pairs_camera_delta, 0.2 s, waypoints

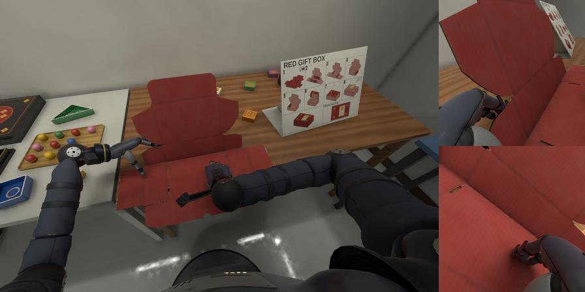R -23 137 601, -2 56 83, -22 -81 54, 96, tips 15 -11 122, 21 106 124, 4 107 125, -13 107 122, -28 104 102. L -249 47 634, 61 54 57, -45 84 -31, 96, tips 15 12 123, 21 -103 125, 4 -107 125, -13 -107 122, -28 -104 102. Base. Head -9 52. Camera 1347, 0 -62 -78

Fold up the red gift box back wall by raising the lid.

R: position x=+0 y=+11 z=+8 rotation rx=-2.6 ry=-0.1 rz=-1.0 grip=-8 thumb thumb_x=+0 thumb_y=+3 thumb_z=+1 index index_x=+0 index_y=+0 index_z=+0 middle middle_x=+3 middle_y=-17 middle_z=+3 ring ring_x=+0 ring_y=+0 ring_z=+0 | L: position x=-8 y=-2 z=+6 rotation rx=-2.0 ry=-5.1 rz=-6.4 thumb thumb_x=+0 thumb_y=+0 thumb_z=+0 index index_x=+0 index_y=-1 index_z=+0 middle middle_x=-1 middle_y=+1 middle_z=+0 | base forward=+0 left=+0 turn_left=+0.0 | head pan=+0.2 tilt=+0.0
